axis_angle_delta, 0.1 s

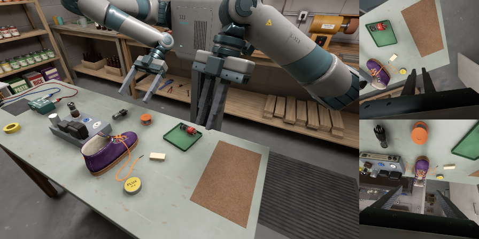R 535 -11 189, 85 5 -53, -6 100 0, 114. L 588 322 242, 37 -3 -93, 14 99 3, 20. Base. Camera 907 469 527, -64 -46 -62, -57 82 -2

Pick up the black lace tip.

right position: 0.8 0.3 -3.0; rotation: -0.03 1.00 0.00 1.9
left position: 2.7 -7.1 -2.1; rotation: 0.13 0.97 -0.18 8.3
base: 0.0 0.0 0.0
